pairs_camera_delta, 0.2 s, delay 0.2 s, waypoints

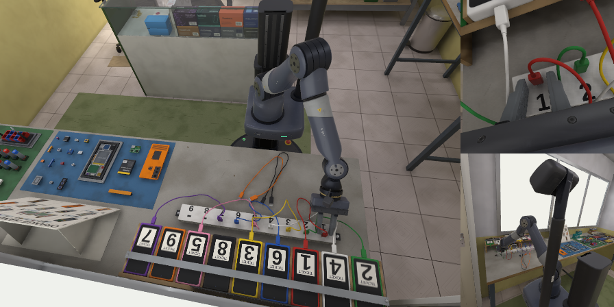R 318 259 827, -5 97 23, -98 -9 16, 28. Base. Camera 908, -8 -54 -84

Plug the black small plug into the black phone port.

position x=+0 y=-8 z=-2 rotation rx=+0.0 ry=+0.3 rz=+0.0 | base forward=+0 left=+0 turn_left=+0.0
